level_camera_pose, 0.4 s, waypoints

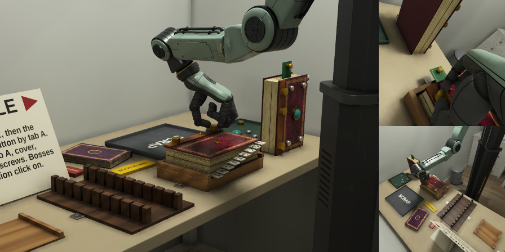R 73 443 1639, 0 100 1, 99 0 -11, 7, tips 22 38 128, 24 72 131, 8 54 76, -14 52 67. Base. Camera 535, 0 26 97, 100 -1 0
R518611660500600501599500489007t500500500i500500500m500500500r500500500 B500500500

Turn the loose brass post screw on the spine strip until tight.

R518611660500600501599500490010t500497500i500502500m500499500r500499500
